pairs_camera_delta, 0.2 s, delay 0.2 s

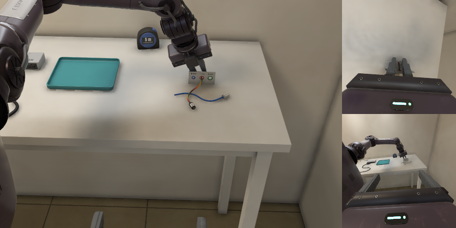R -25 132 460, 4 -50 87, 100 5 -2, 110. L 82 -126 1152, 33 48 81, 94 -25 -23, 17. Camera 1506, 2 -78 -62

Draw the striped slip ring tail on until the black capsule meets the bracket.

R: position x=+0 y=+0 z=+0 rotation rx=+0.1 ry=+0.0 rz=+0.0 | L: position x=+0 y=+0 z=-1 grip=-17
